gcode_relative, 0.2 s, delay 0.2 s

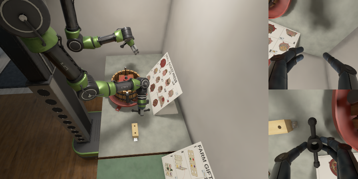R 440 -135 72, 0 0 -100, 2 100 0, 30, tips 0 -22 144, 12 26 147, -12 25 146. L 435 352 242, 40 13 -91, -33 94 -1, 52, tips 0 35 146, 12 -34 147, -12 -34 146. Base. Camera 342 -641 950, 6 63 -78, 100 -8 1

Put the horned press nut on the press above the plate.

T1 G91 G1 X5.5 Y6.9 Z46.9 A0.0 B-0.7 C3.5 S15.4
T2 G91 G1 X0.0 Y0.0 Z0.0 A0.0 B0.0 C0.0 S51.4
